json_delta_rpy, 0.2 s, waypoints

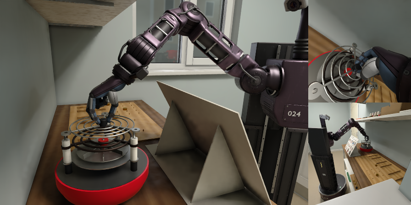R 345 -600 195, 2 -3 -100, 38 -93 3, 14, tips 12 26 104, 21 52 105, 6 52 105, -8 36 46, -18 35 42. Base. Camera 819 -391 375, -96 -15 -25, -16 99 2

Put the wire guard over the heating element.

{"arm": {"position": {"x": -1.7, "y": -1.0, "z": -1.4}, "rotation": {"roll": 0.4, "pitch": 0.2, "yaw": -0.3}, "grip": 0.00, "thumb": {"thumb_x": 2.6, "thumb_y": 19.7, "thumb_z": -7.6}, "index": {"index_x": -2.4, "index_y": -11.4, "index_z": -4.0}, "middle": {"middle_x": -1.6, "middle_y": -10.1, "middle_z": -4.0}, "ring": {"ring_x": -0.2, "ring_y": -0.7, "ring_z": 0.5}, "little": {"little_x": 0.3, "little_y": 0.0, "little_z": -0.1}}, "base": {"forward": 0.3, "left": 0.3, "turn_left": 0.0}}
